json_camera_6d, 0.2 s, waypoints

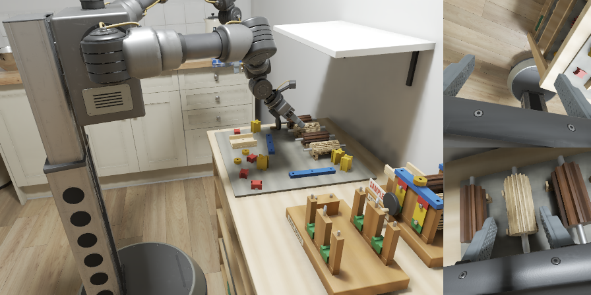R 286 -100 1246, 73 54 42, 18 45 -88, 60. L 44 -348 1437, 5 89 46, 31 42 -85, 110. Base. Camera 575, -5 -89 -46
{"right": {"position": [0.286, -0.100, 1.246], "rotation": [0.662, -0.714, -0.227, 0.180, 0.446, -0.877], "gripper": 0.060}, "left": {"position": [0.044, -0.348, 1.437], "rotation": [0.951, -0.182, 0.252, 0.307, 0.425, -0.852], "gripper": 0.110}, "base": [0.000, 0.000, 0.000]}

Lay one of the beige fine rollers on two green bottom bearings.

{"right": {"position": [0.290, -0.098, 1.246], "rotation": [0.662, -0.713, -0.230, 0.176, 0.447, -0.877], "gripper": 0.060}, "left": {"position": [0.044, -0.348, 1.437], "rotation": [0.951, -0.182, 0.252, 0.307, 0.425, -0.852], "gripper": 0.110}, "base": [0.000, 0.000, 0.000]}
